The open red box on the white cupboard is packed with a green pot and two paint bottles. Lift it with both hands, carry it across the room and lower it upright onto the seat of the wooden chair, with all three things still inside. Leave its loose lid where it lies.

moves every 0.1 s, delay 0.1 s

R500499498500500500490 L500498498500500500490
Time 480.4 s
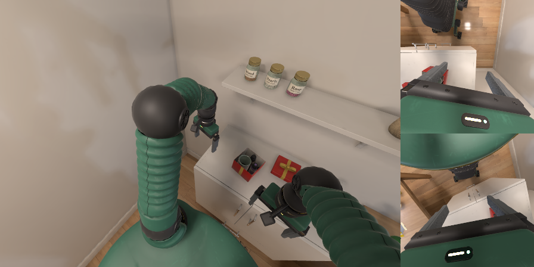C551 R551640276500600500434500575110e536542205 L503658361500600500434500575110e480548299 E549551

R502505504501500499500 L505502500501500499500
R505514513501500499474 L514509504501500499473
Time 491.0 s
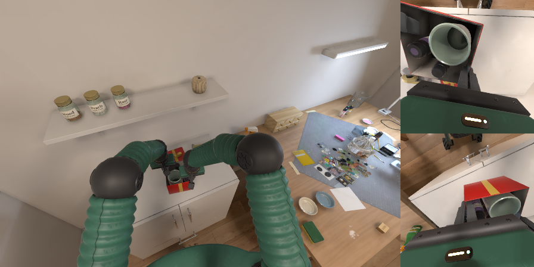C547 R492691352496597523401500483003e532567296 L457691365496598521401500483003e458574290 E492547

hold
hold
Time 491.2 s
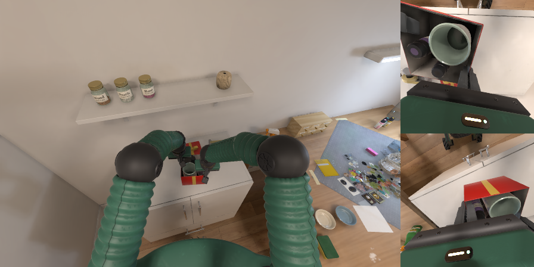C548 R506691352499597523400500494003e539567292 L473691369498598522400500494003e466574294 E499548

hold
hold
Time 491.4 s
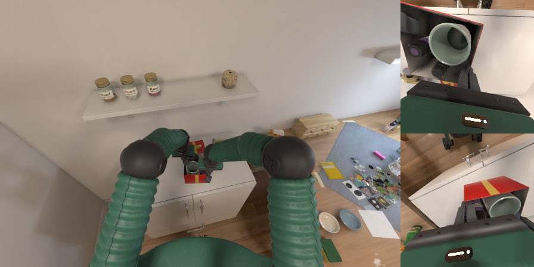C548 R509690352499597523400500496003e540566292 L476691370499598522400500496003e467574295 E500548

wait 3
B497497496
B490492487
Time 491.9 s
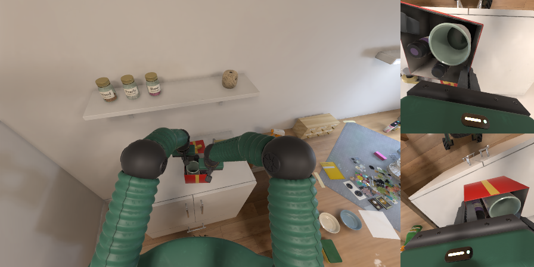C548 R509690352499597523400500496003e540566291 L476691370499598522400500496003e467574295 E500548

R501497497 B481485476
B473478466
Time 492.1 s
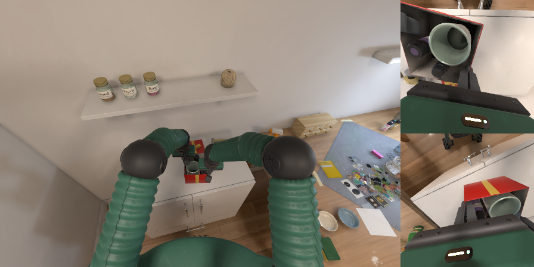C548 R510691351500597523400500496003e543566290 L477691369499598521400500496003e469573293 E500548

B466472456
B459468448
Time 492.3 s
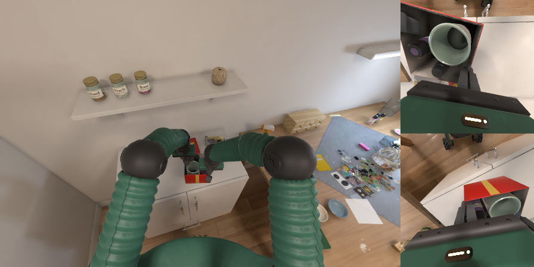C548 R511691351500597523400501496003e544566290 L478691369500598521400501496003e471573293 E500548

B454465442
B450462437
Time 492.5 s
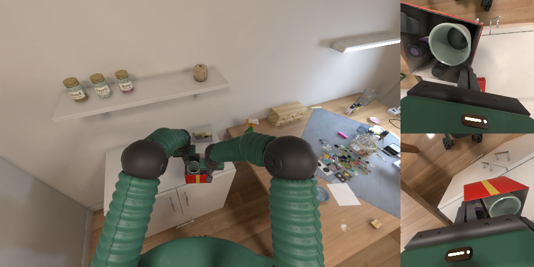C548 R510690351499597523400500496003e543566290 L478691369499598522400500496003e469573294 E500548

B447461434
B446461433
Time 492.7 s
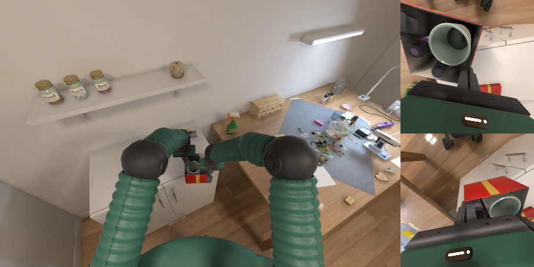C548 R509690351499597523400500496003e541566290 L477691369499598521400500496003e467573294 E500548

B447461433
B450462436
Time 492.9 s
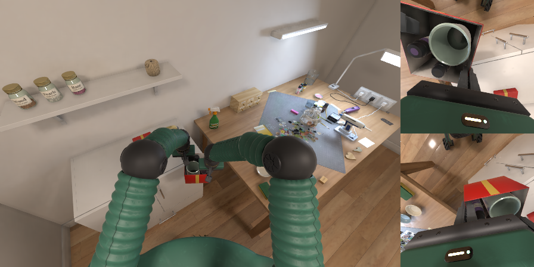C548 R509690351499597523400500496003e540566291 L476691369499598522400500496003e466573294 E500548

B454465441
B459468448
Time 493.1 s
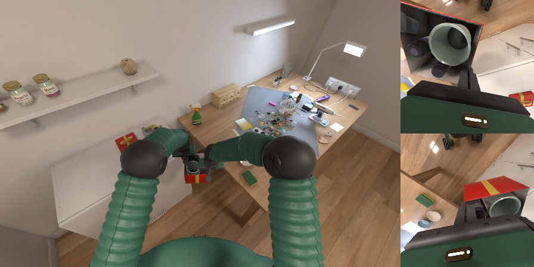C548 R508690352499597523400500496003e539566292 L476690370499598522400499496003e466573295 E500548

B465473456
B473478465
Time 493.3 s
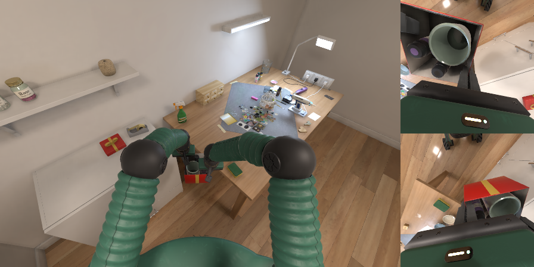C548 R508690352498597523400499496003e538567292 L475690370498598522400499496003e464574296 E500548

B481485475
B489491486
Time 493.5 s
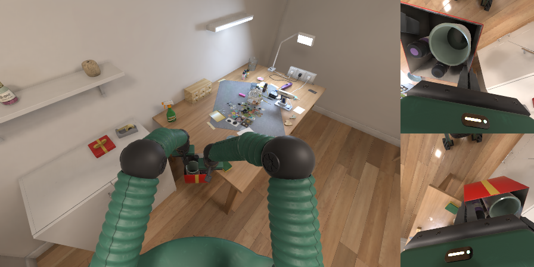C548 R507690352499597523400499496003e537567293 L474690371498598522400499496003e464574296 E500548

B497495494
B502492493
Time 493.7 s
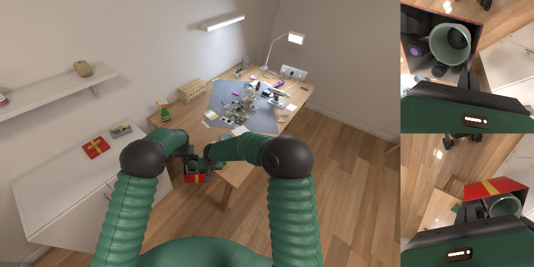C548 R507690352499597523400499496003e537567293 L474690371499598522400499496003e463574297 E500548

B503483486
B504472477
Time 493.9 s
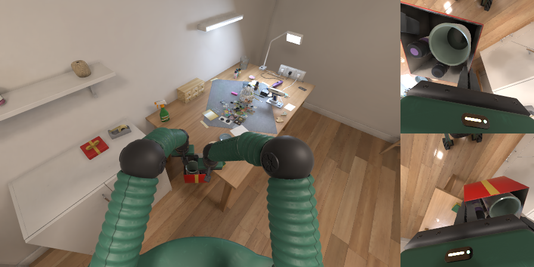C548 R508690352499597523400500496003e540567292 L476691370499598522400500496003e467574296 E500548

B505462469
B506453462
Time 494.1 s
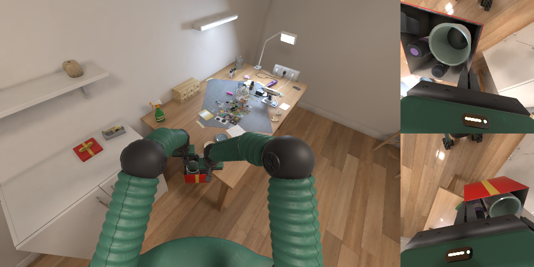C548 R511690352500597523400501496003e546567291 L479691370500598522400501497003e472574295 E500548

B506446456
R505498498 B507441451
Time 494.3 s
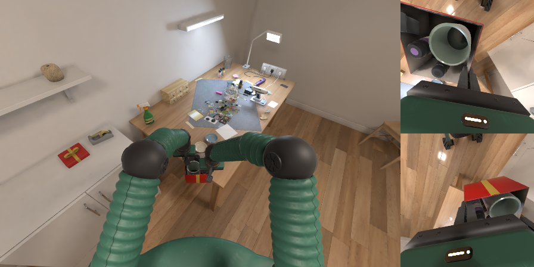C548 R512690352500597523400501496003e550566291 L479691370500598522400501496003e476574296 E500548

B507438447
B507435445
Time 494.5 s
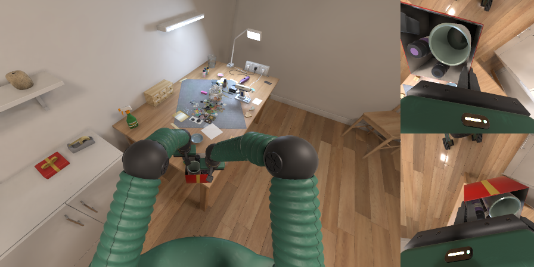C548 R511690351499597523400500496003e543566291 L478691370499598522400500497003e469574294 E500548

B507434444
B507434444
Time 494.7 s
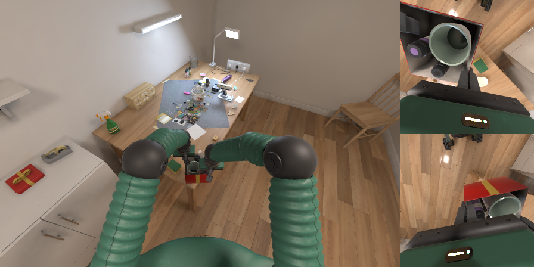C548 R510690351499597523400500496003e542566291 L477691369499598522400500497003e468574294 E500548

B506435446
B506439449
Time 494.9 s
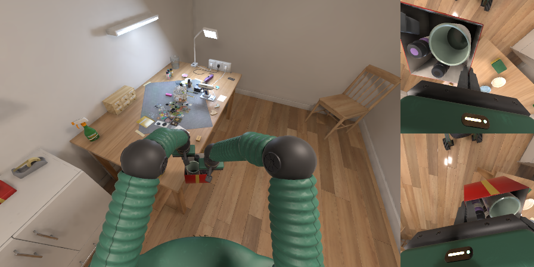C548 R509690351499597523400500496003e541566291 L477691370499598522400500497003e467573294 E500548

B506444453
B506451459
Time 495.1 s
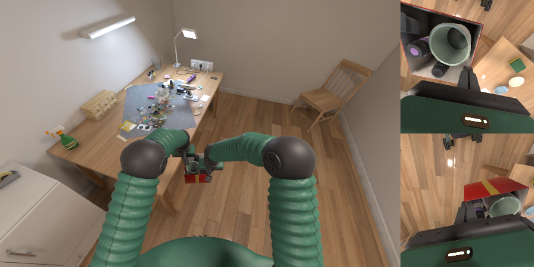C548 R508690351499597523400500496003e540566291 L476691369499598522400500497003e466573294 E500548

B505459466
B504468473
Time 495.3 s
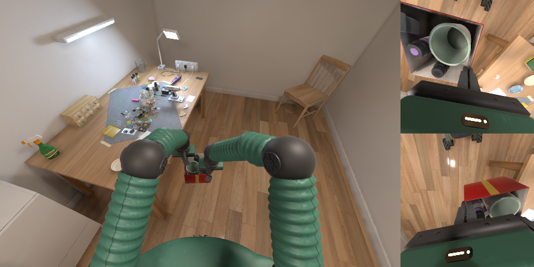C548 R508690351499597523400499496003e538566291 L475691370498598522400499496003e464573294 E500548

B503477480
B502488489
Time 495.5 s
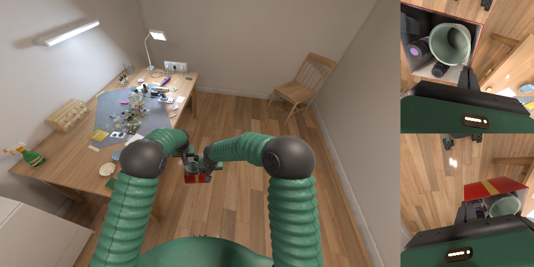C548 R507690351499597523400499496003e537566291 L474691370498598522400499496003e463573295 E500548

hold
B503499500
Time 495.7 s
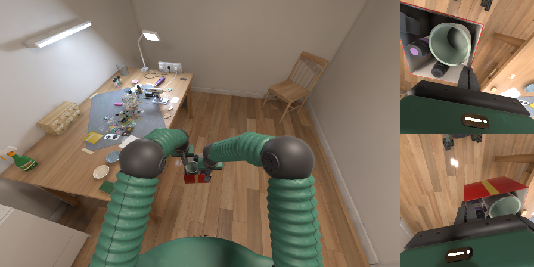C548 R506690351499597523400499496003e536566291 L474690370499598522400499496003e462573295 E500548

B506498500
B510497500
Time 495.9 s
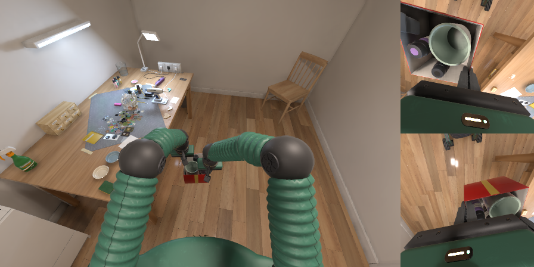C548 R507690352499597523400500496003e538567292 L474690370499598522400500496003e464573295 E500548

B514496500
B517495499
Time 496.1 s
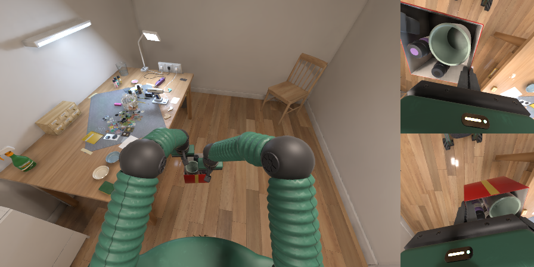C548 R509690352500597523400500496003e542567292 L476690370500598522400500497003e468574296 E500548

B520494499
B524494499
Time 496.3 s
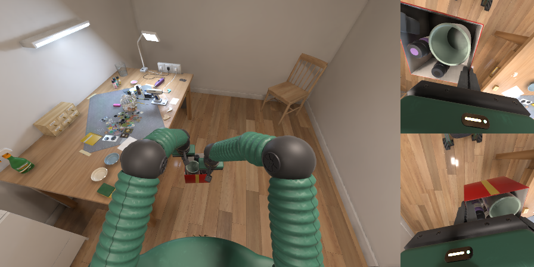C548 R509690352499597523400500497003e541567292 L477691370499598522400500497003e467574295 E500548

B528493499
B531492498
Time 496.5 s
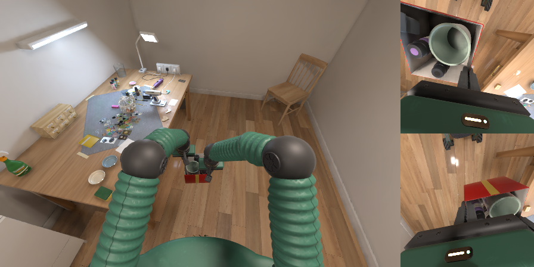C548 R509690352499597523400500496003e540567292 L476691370499598522400500497003e466574296 E500548

B534491498
B537490498
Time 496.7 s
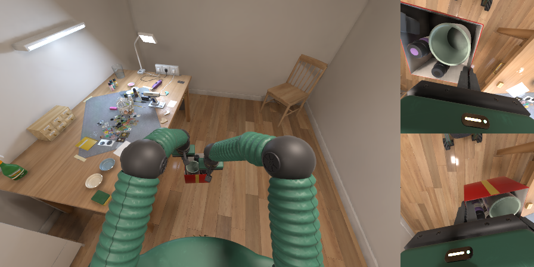C548 R509690352499597523400500496003e541567292 L476690370499598522400500497003e467574296 E500548

B540489498
B543488497
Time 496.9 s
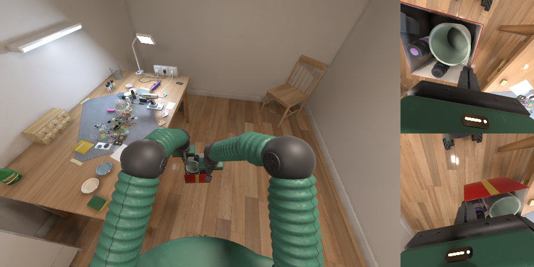C548 R509690352499597523400500496003e541567292 L476691370499598522400500497003e467574295 E500548

B546487497
B548486497
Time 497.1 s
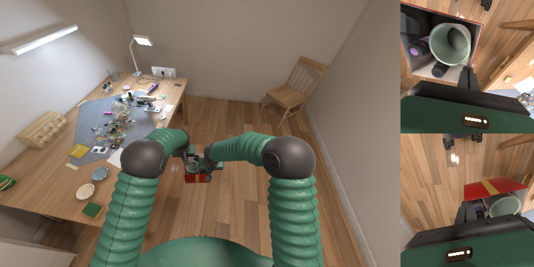C548 R509690352499597523400500496003e541567292 L476691370499598522400500497003e467574296 E500548

B551486497
B554485497
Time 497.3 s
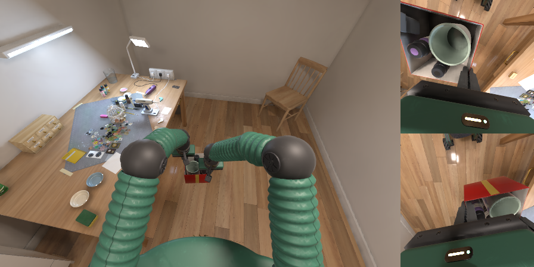C548 R509690352499597523400500496003e541567292 L476691370499598522400500497003e467574295 E500548

B556484497
B558484497
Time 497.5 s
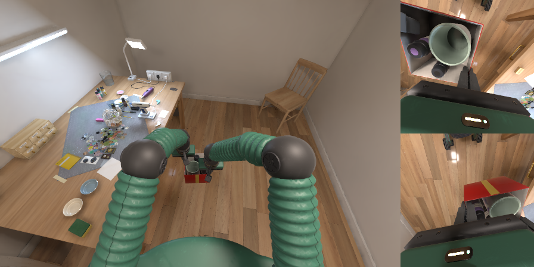C548 R509690352499597523400500496003e541567292 L476691370499598522400500497003e467574296 E500548

B561484496
B563483496
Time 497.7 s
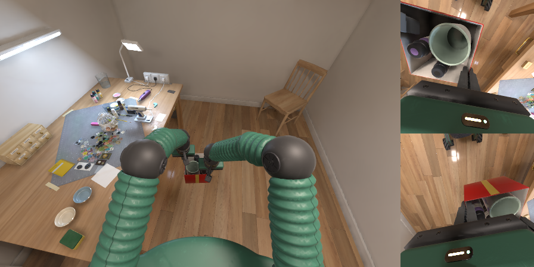C548 R509690352499597523400500496003e541567292 L476691370499598522400500497003e467574295 E500548

B564482497
B566481496
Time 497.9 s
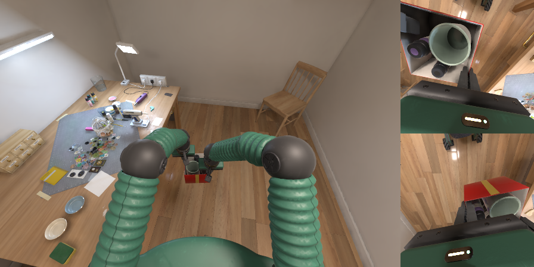C548 R509690352499597523400500496003e541567292 L476691370499598522400500497003e467574295 E500548

B567481496
B568481496
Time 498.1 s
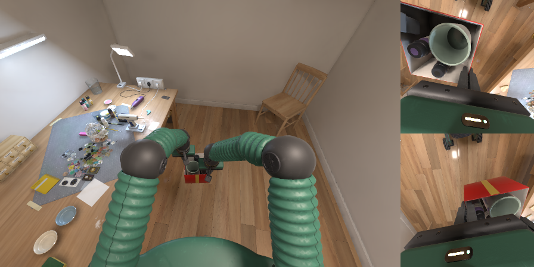C548 R509690352499597523400500496003e542567295 L476691370499598522400500497003e468574299 E500548

B570480496
B571480496
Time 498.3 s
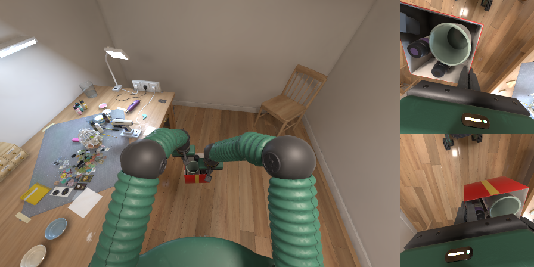C548 R509690352499597523400500496003e541567292 L476691370499598522400500497003e467574295 E500548

B572480496
B572480496
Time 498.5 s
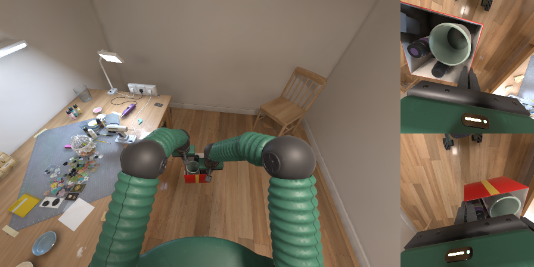C548 R509690352499597523400500496003e541566292 L476691370499598522400500497003e467574295 E500548

B573480496
B573480496
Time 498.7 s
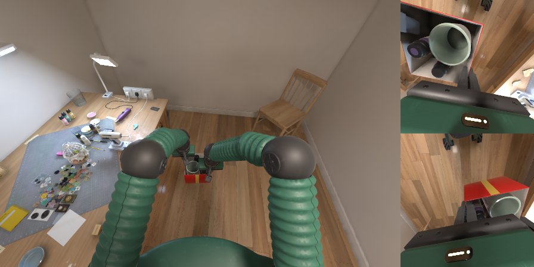C548 R509690352499597523400500496003e541566291 L476691370499598522400500497003e467574295 E500548

B573479496
B573479495
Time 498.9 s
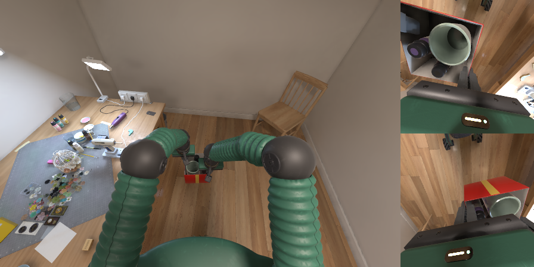C548 R509690352499597523400500496003e541566292 L476691370499598522400500497003e467574295 E500548

B573480495
B573480496
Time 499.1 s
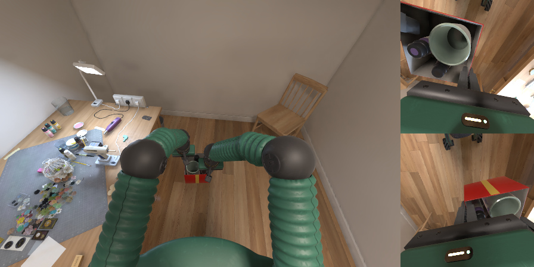C548 R509690352499597523400500496003e541566291 L476691370499598522400500497003e467574295 E500548

B572480496
B571480496
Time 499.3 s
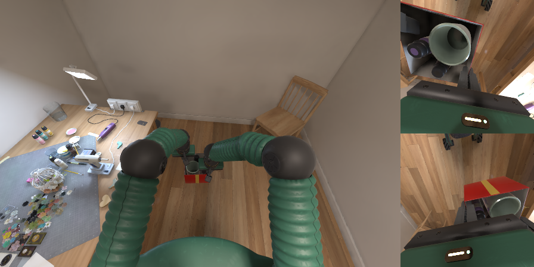C548 R509690352499597523400500496003e540566291 L476691370499598522400500497003e467573295 E500548

B570480496
B569481496
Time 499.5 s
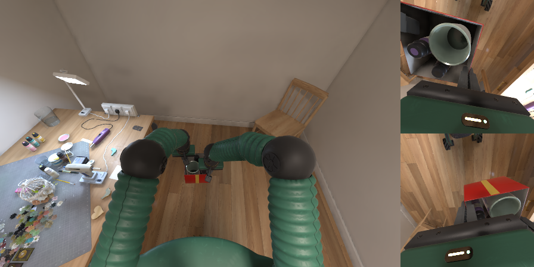C548 R509690351499597523400500496003e541566291 L476691370499598522400500497003e467573295 E500548

B568481496
B567481496
